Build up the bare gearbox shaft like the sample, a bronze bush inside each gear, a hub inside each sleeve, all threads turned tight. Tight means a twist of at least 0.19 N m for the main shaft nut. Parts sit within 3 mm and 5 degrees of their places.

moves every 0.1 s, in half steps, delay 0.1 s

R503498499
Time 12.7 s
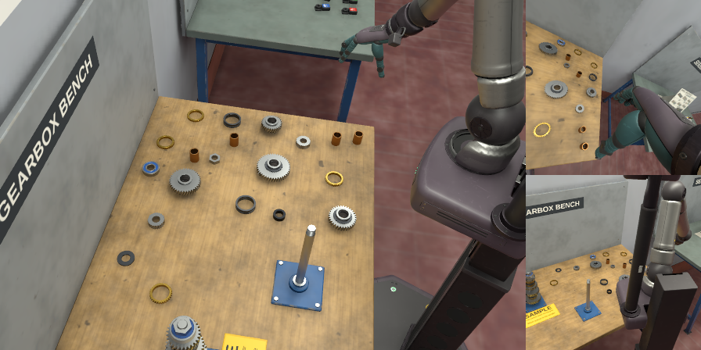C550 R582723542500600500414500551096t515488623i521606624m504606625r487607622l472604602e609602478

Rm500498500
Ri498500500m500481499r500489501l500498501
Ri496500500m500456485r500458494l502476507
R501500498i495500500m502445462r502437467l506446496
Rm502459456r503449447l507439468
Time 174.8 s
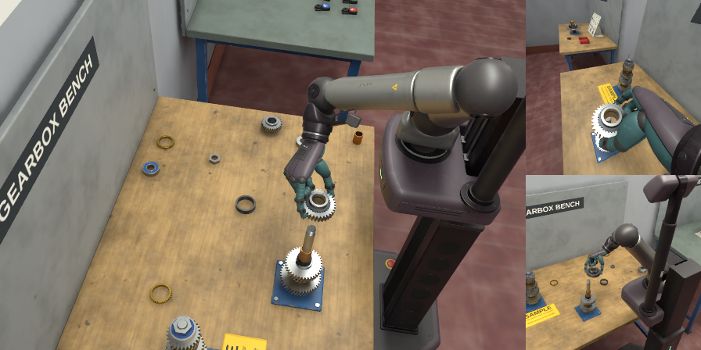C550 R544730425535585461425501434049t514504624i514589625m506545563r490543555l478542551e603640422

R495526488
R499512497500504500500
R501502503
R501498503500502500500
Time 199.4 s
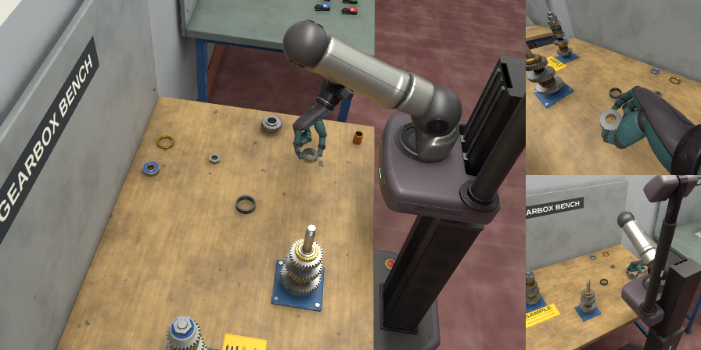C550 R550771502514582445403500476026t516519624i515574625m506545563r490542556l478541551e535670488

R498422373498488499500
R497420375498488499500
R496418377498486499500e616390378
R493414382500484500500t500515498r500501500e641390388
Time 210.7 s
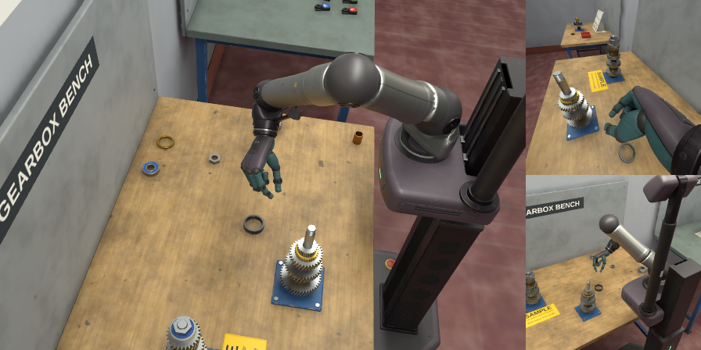C550 R523755454542582461433500426004t515532624i516559625m506543574r490540566l479539559e552656443

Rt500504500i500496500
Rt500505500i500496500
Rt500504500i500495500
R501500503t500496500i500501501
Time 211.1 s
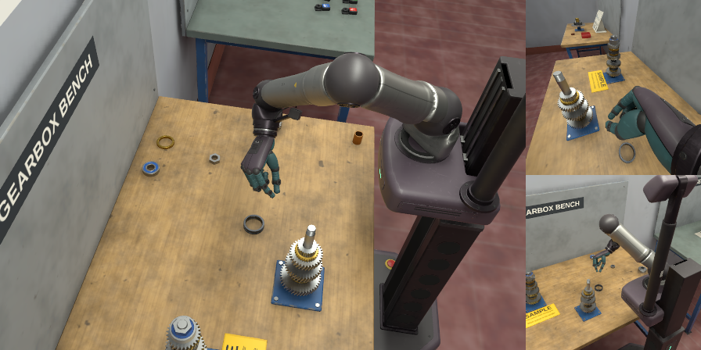C550 R522755454543582461433500426000t515537624i516554626m506543574r490540566l479539559e552656443

R494514510t500482500i499521500
R486532520500498500500t500471500i499532499
R472556532t500465500i499532500
R460576544500496500500i500526499
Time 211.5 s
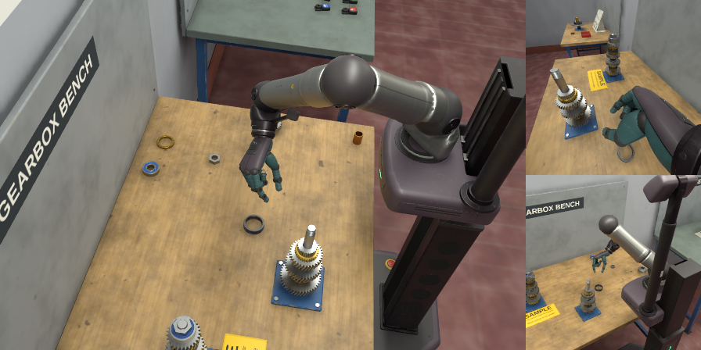C550 R521758456543582461433500426028t515517625i515577626m506543574r490540566l479539559e550657444

R451592555500496500500i500514499
R447602562500494500500
R445606561499494502500e434610556
R446608556501494503500
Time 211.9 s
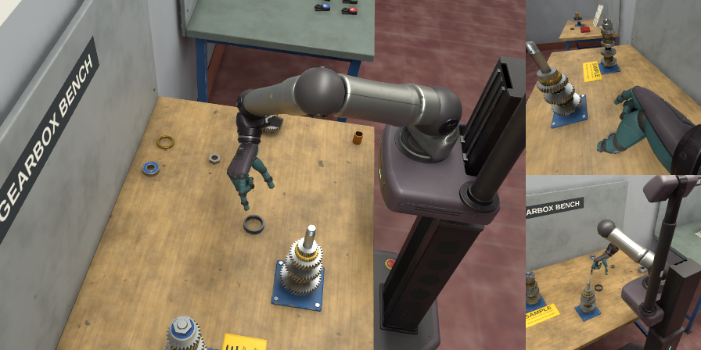C550 R513773464544581463435500424057t515497625i515596626m506543574r490540566l479539559e539670451

R459606541501494503500
R475598527502494501500
R494578510
R504556500
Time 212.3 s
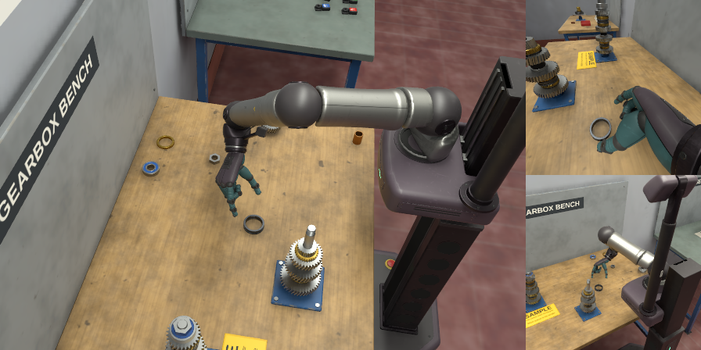C550 R506790471546582465438500421058t515497625i515596626m506543574r490540566l479539559e531687459

R506532497
hold
hold
hold
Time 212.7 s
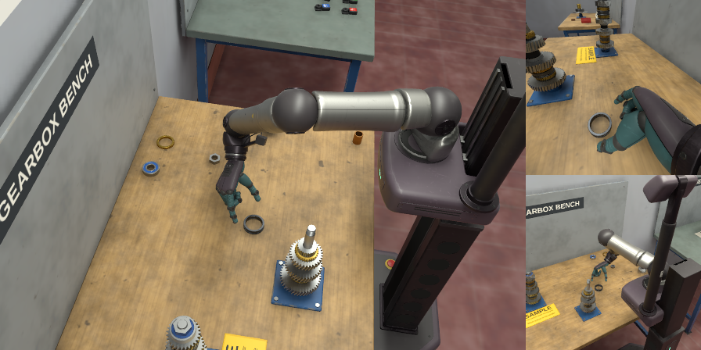C550 R507795470545582465439500421058t515497625i515596626m506543574r490540566l479539559e530693460

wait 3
R510512494t500504500i500496500
R518528490
R529544482t500504500i500496500
R530550481t500504500i500496500
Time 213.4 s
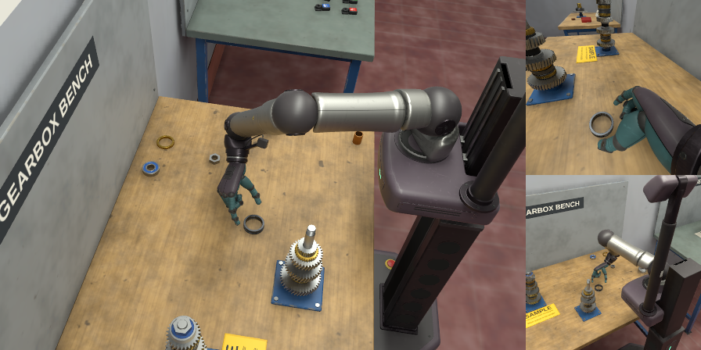C550 R508798469545582465439500421052t515501625i515592626m506543574r490540566l479539559e530693460

R527544481t500504500i500496500
R523534485t500504500i500496500
Rt500504500i500496500
R508508498t500504500i500496500
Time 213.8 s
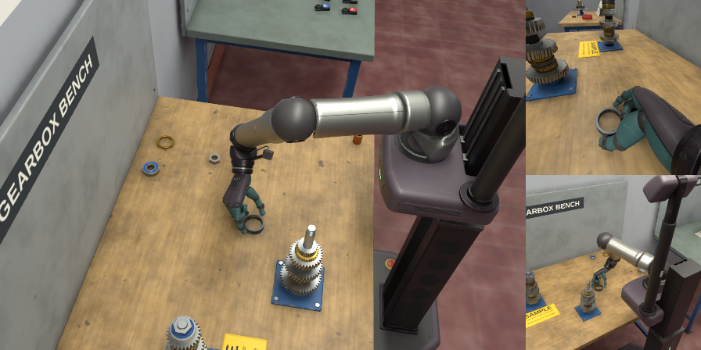C550 R512805466545582465439500421045t515505625i515588626m506543574r490540566l479539559e530697459

Rt500504500i500496500
Rt500504500i500496500
Rt500503500i500496500
Rt500503500i500495500
Rt500503500i500501500
Rt500502500i500498500
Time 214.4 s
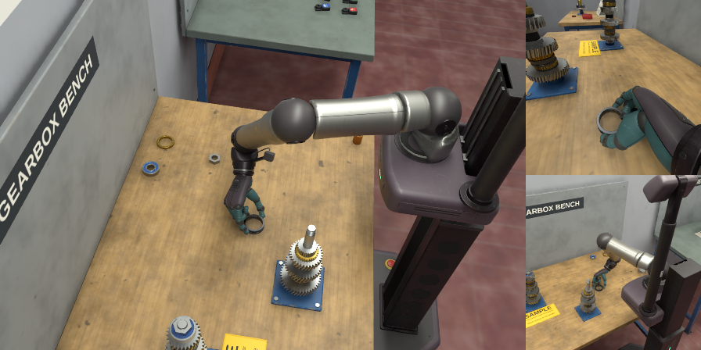C550 R513806466545582465439500421037t515511625i515582626m506543574r490540566l479539559e530698458

Rt500507499i500492499m500500498r500500498l500501499
Rt501512499i501485499m500500497r500500497l501500497
R502490501t501513499m500500497
R502476501t501516498i502484498m500500497r500500497l501500497
R505452496i501485498m500500497r500500497e508466482
R511426486499502502500m500500497l500500498e517442468
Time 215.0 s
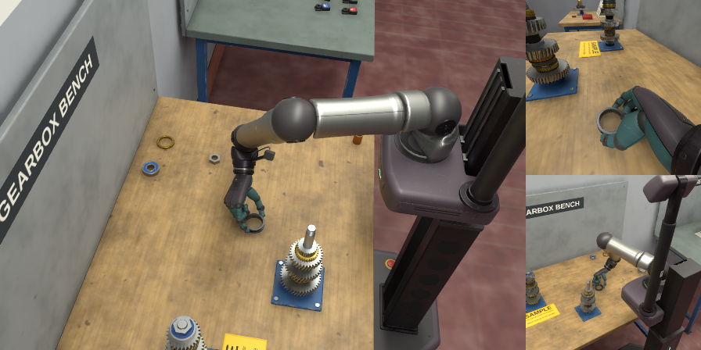C550 R513804466545582465439500421035t515512624i515580626m506543570r490540562l479539556e530697458

R519402472499504502500m500500497r500500497l500500498
R528388461500506500500
R534380450m500500497r500501497l500501498
R536376447498506499500
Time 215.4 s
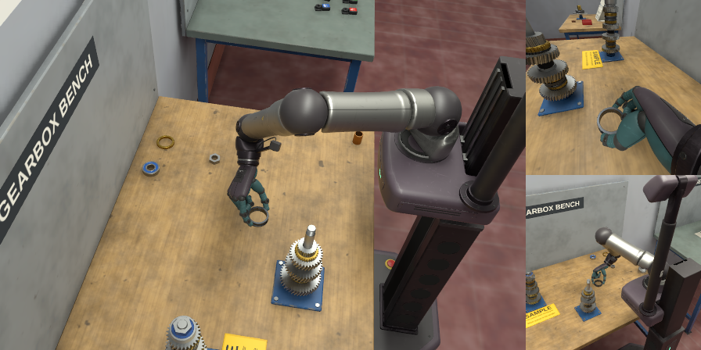C550 R515789461544582464437500423035t515512624i515580625m506543567r490540559l479539554e533686452

R538374444498506499500
R538376444498506499500m500501498r500501498l500501499e577390453
R540376445500506500500e588392454
R539376446500506500500e597394462
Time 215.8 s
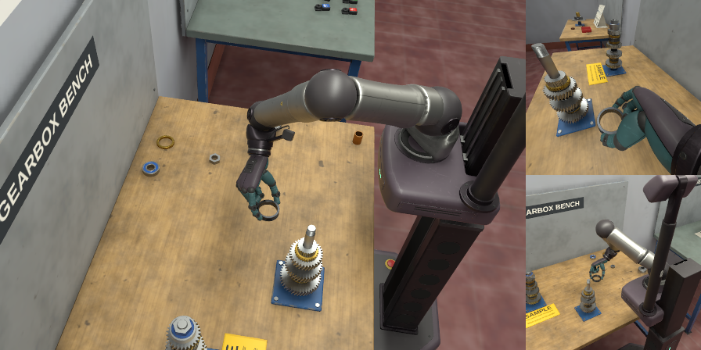C550 R521769452543582462434500425035t515512624i515580625m506544564r490541557l478541552e544667444

R539374446498508499500m500501499r500502499l500501499e607392473
R536374447498508499500
R539376446498510499500
R541378443498510499500
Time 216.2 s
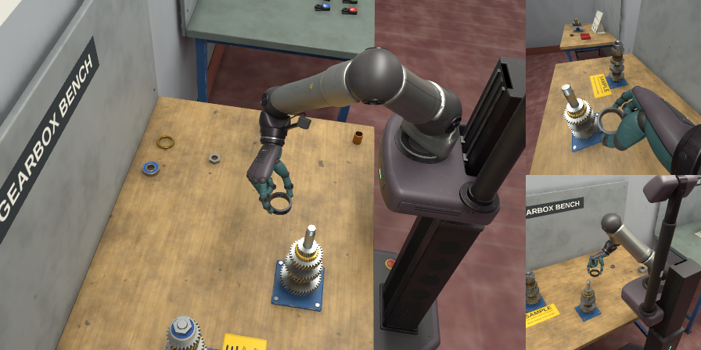C550 R527749443541582460431500428036t515512624i515580625m506545563r490543556l478542551e561649439

R550394435498514499500
R561418420500516500500e650416517
R568456413500518500500e635438515
R568492417500516500500
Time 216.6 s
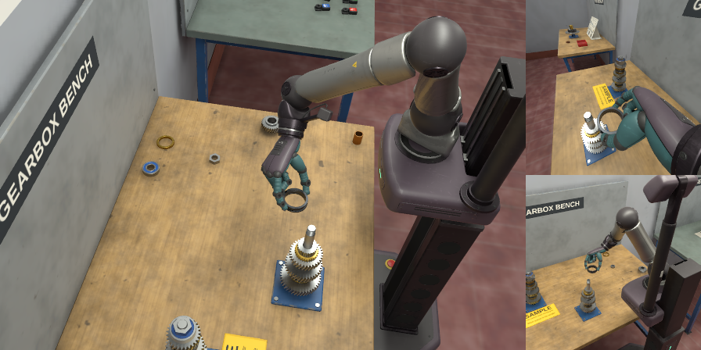C550 R534733431538582457425500434036t515512624i515580625m506545563r490543556l478542551e584633440

R555520435498512499500
R536530459498508499500
R519528479
R507518492500502500500
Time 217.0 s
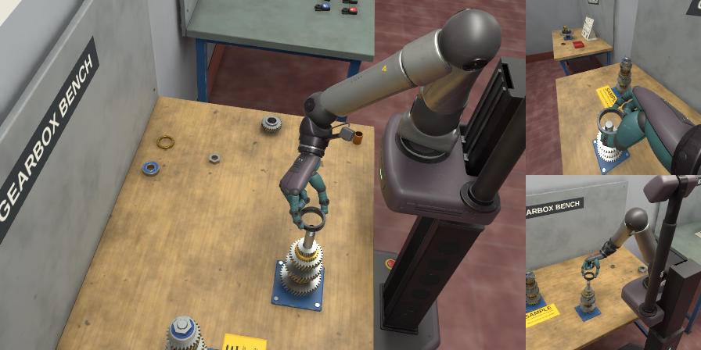C550 R542735421535582454421500439036t515512624i515580625m506545563r490543556l478542551e596628441

R503508499500502500500
R502500501
hold
R503498502
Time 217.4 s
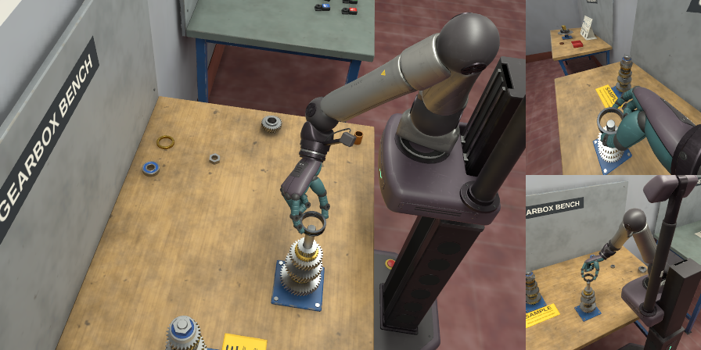C550 R543737420535582454420500440036t515512624i515580625m506545563r490543556l478542551e596629439

hold
R502508501
R502516501
R502526501
R502530501
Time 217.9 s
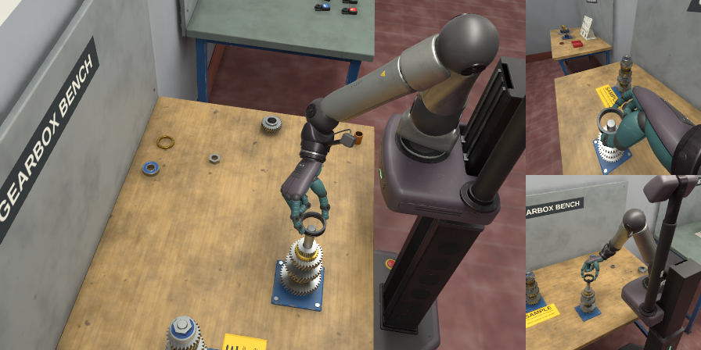C550 R543738420535582454420500440036t515512624i515580625m506545563r490543556l478542551e595630438

R502538501
R501546503e462538461
R501560503e451548453
R502568501e445558451
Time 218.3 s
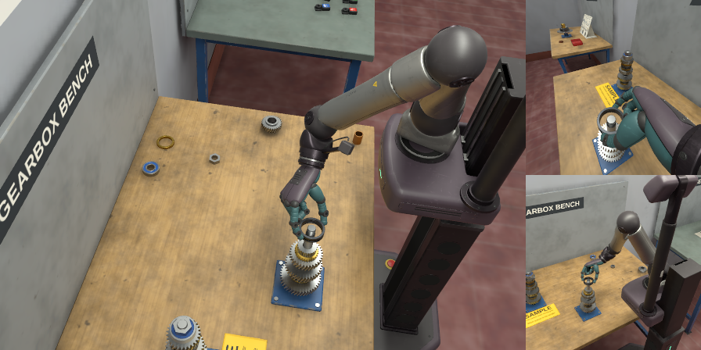C550 R543744420535582454420500440036t515512624i515580625m506545563r490543556l478542551e590634434

R502564501501500503500e450554459
R502552504
R502538504
R502530504
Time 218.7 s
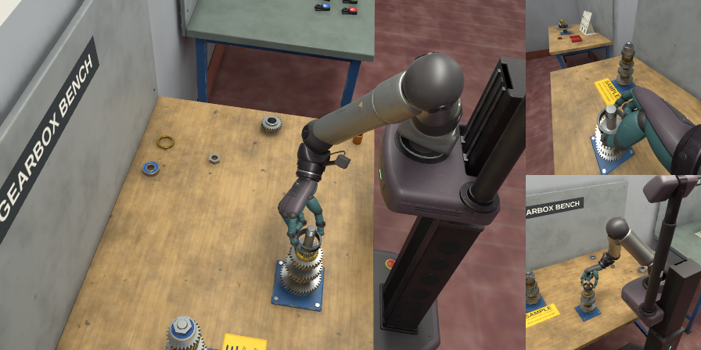C550 R543754420534582454420500439036t515512624i515580625m506545563r490543556l478542551e582643427

R503528502t500515499
R502528501
R503520502
hold
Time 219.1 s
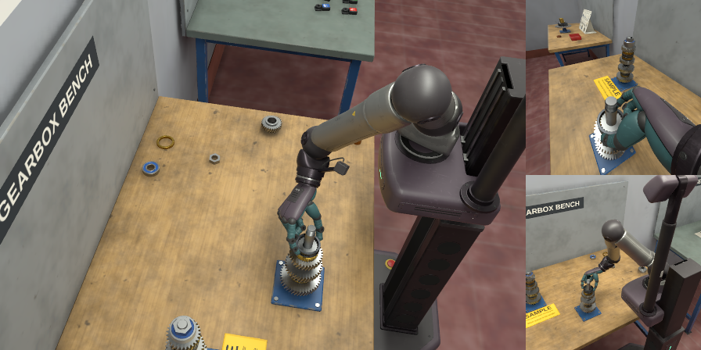C550 R543759420534582455420499439036t514512624i515580625m506545563r490543556l478542551e578647425

hold
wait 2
R502500501
Ri502487499
Rt501507501i501497501m500499502
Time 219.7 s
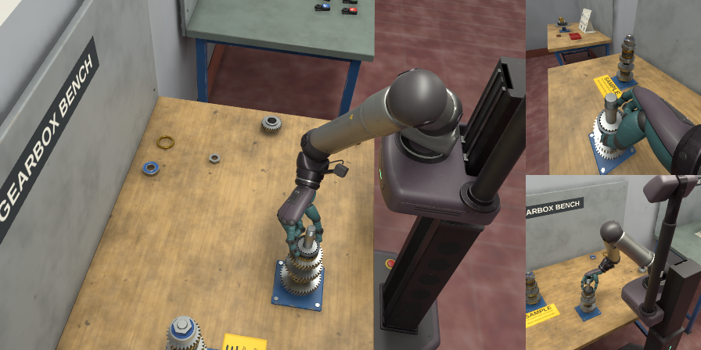C550 R543761420534582454420499440036t514512624i515580626m506545563r490543556l478542551e577648424

Rt501496502i500509502m500499505r500498502l500499501
Rt501482500i500522499m500500506r500499504l500500503
Rt500478498m500500506r500497507l501498507
Rt500482497i500515496m500500506r500499508l501499505
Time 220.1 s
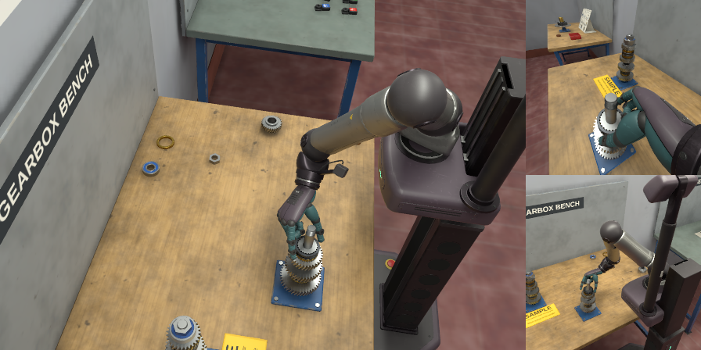C550 R543761420534582455420499440054t515502626i515596626m506544568r490542559l478541553e577648424

Rt500491498m500499505r500499505
Rt500496499l500500502
Rr500500502
R498488508t500512501i500488500m500500501l500499502
R492472518t500511501
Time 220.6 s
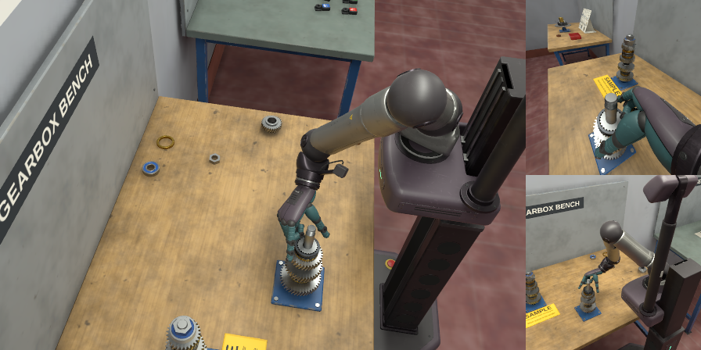C550 R543761420534582454420499440070t515488623i515602625m506543574r490540565l478540558e577648424

R483452529t500513500e514470524
R476440537500502500500t500509496i500496496e517462531
R468442546500506500500i500495493e509468531
R456458558500512500500t500505495i500497496e489482531
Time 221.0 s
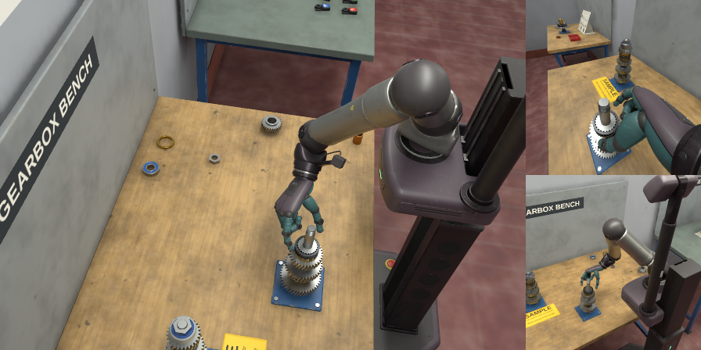C550 R540755423534582454420499440048t515503624i515589624m506544574r490540566l478539559e578644428

R442482577500520500500t500504502i500497501m500500499r500500499e460504525
R428504594500526500500t500500499i500500498m499500500e432526525
R419518605500530500500t500501498i500499499m499500500e415540526
R416528611502532501500t499505496i500496499m500500499r500500499l501500499e409548532
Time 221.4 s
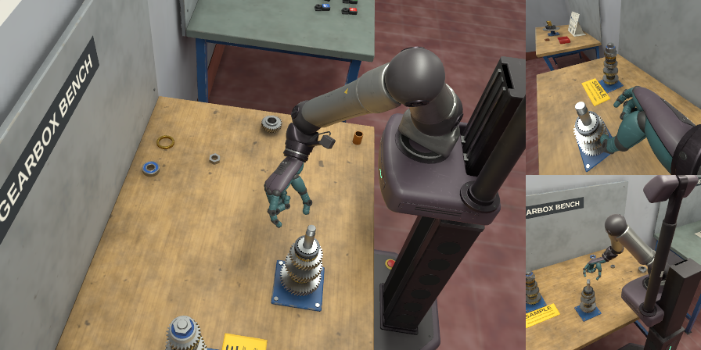C550 R532751434530582452415499447041t516508622i515584621m506544574r490540566l478539559e574643432

R417532613502532501500t500509497i501493500m501500497r500500497l501500497e409552537
R417536613502532501500i501493500e410556542
R418538614502534501500t500503500i500497500m500500497r500500497l501500497e414556547
R421538614502536501500t499493500i499507499m500500503r500500502l500500502e422558549
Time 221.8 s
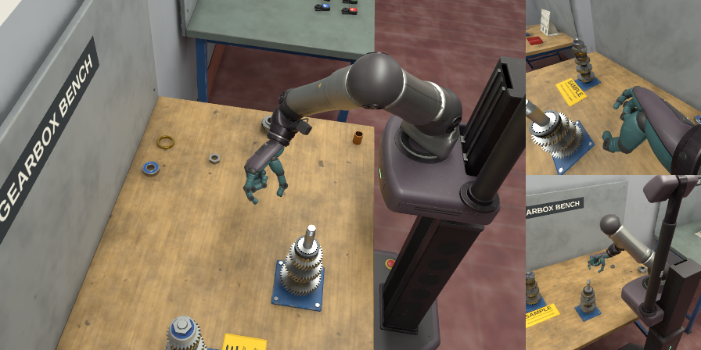C550 R517755451521583448407500463030t515516617i516578619m506544572r491540563l479539557e559652438

R424540616502540501500
R427540615502542501500
R430540619502546501500t499497499i500502499r499500502l500500502
R431540620502548501500l500500501e450548554
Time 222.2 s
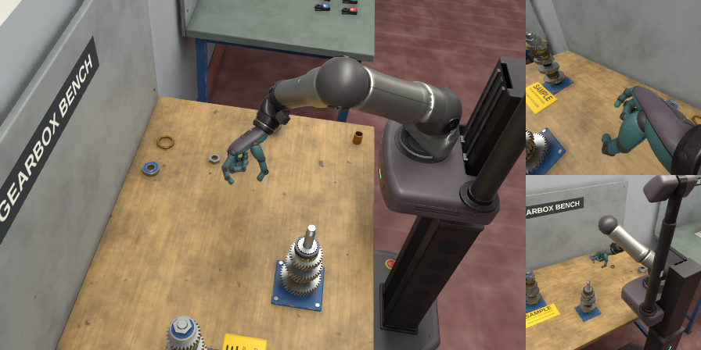C550 R504762470509583445401500483040t515509618i515585619m506544574r491540565l479539559e547660446

R433542621502548501500e452550553
R432542618502544501500t501500500e455552552
R431542617502540501500e457554556
R428540618503536499500e462554561
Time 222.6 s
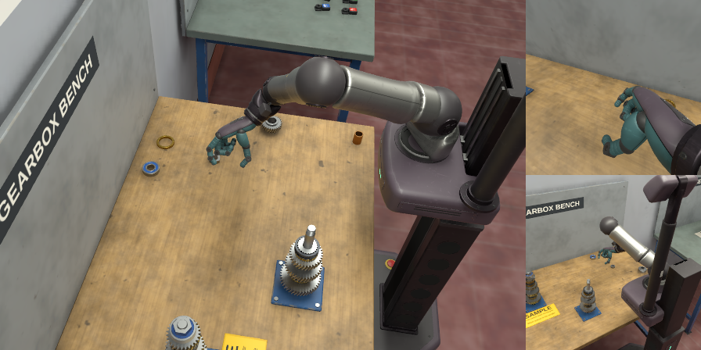C550 R492769489495583445400500509041t514508617i515585618m506544575r490540566l479539560e539668456

R424540616503534499500e465556563
R423540615502532501500e468556565
R422542612502530501500e471560564
R420542611502528501500e475562566
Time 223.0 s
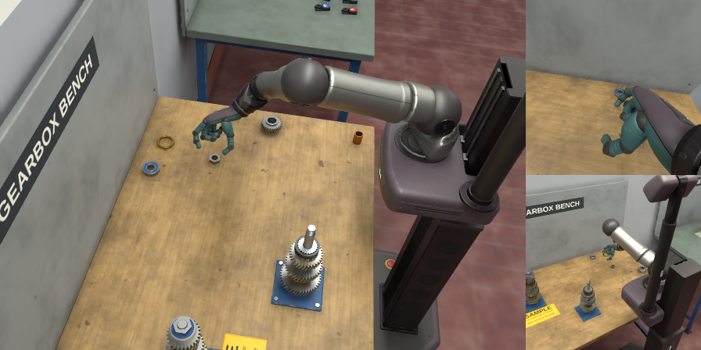C550 R479776508485584448404500528041t515509617i515585618m506544575r490540566l479539560e533677466

R419542610502528501500e478566568
R420542608502526501500e482570570
R418544607502526501500
R417548604503526499500
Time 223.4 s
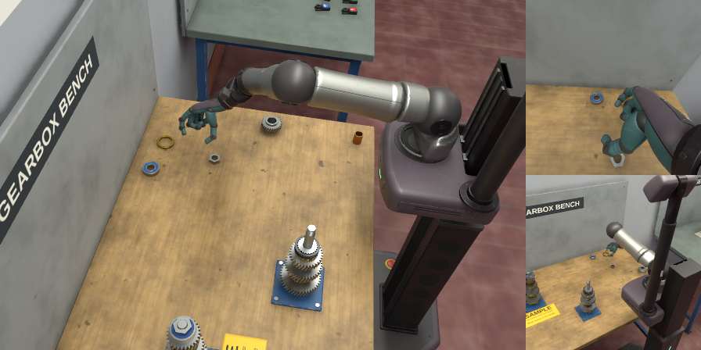C550 R466783526478584451409500542041t515509617i515585618m506544575r490540566l479539560e529687477

R419550598503526499500
R424550585503526499500
R436544564502522501500
R454538538503518502500
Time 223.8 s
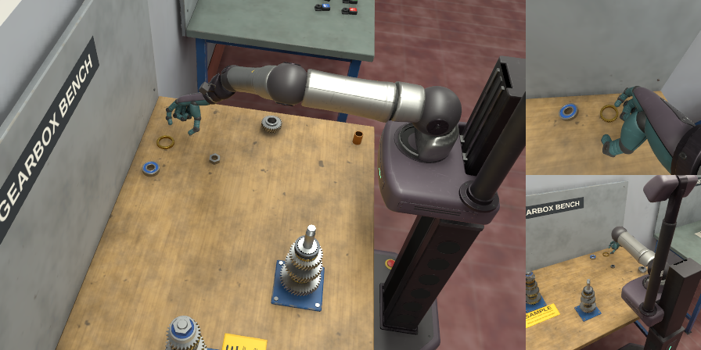C550 R453791542472584454416501554041t515509617i515585618m506544575r490540566l479539560e528699490

R471528518503512502500
R485516505502508501500
hold
hold
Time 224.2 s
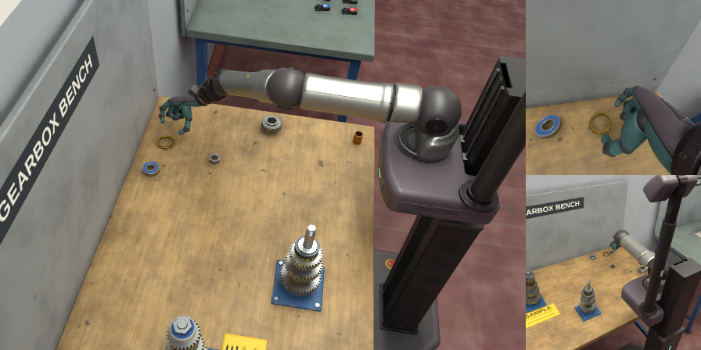C550 R446797548468585458421500561041t515509617i515585618m506544575r490540566l479539560e528706494

R501498498
hold
hold
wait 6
R492524486
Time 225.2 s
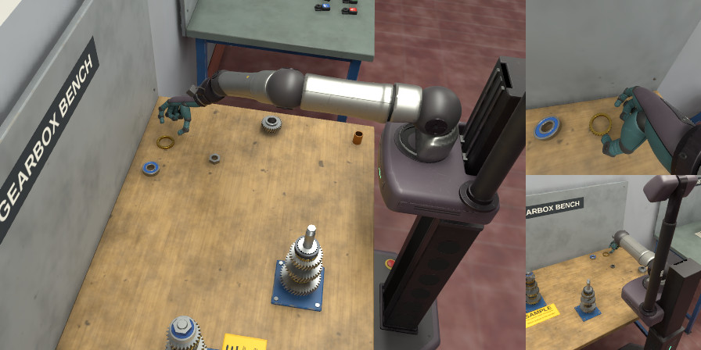C550 R446797547468585458421500561041t515509617i515585618m506544575r490540566l479539560e528706494

R483548474
R476562465
R479556469
R486536480
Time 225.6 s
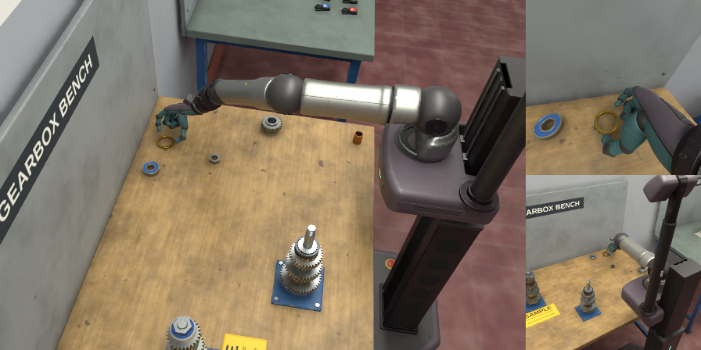C550 R443804544468585458421500561041t515509617i515585618m506544575r490540566l479539560e528710494

hold
R499504497
hold
R503500499
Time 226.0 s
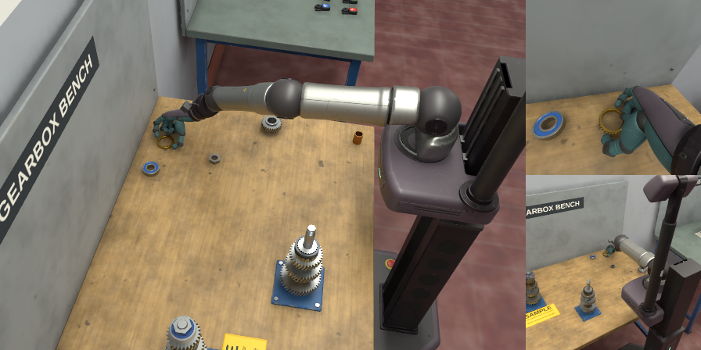C550 R441807542468585458421500561041t515509617i515585618m506544575r490540566l479539560e529714494

hold
R501500498t500505493i500495493
R501502498
R499504497t501504493i501496493
R499506497t501504495i501496495
R500506496i501495497
